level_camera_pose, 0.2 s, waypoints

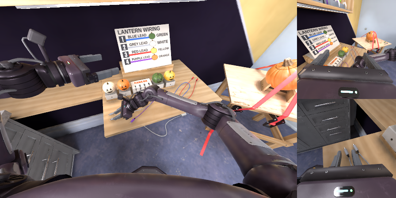R -199 527 316, -78 62 -9, -11 0 99, 32. L -152 189 326, 70 19 69, 70 3 -72, 110. Base. Camera 567, 0 76 65, 100 0 0
R450632329422562491489500599032 L462547331570519569570503428110 B500500500

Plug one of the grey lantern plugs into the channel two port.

R447635329422562491490501599032
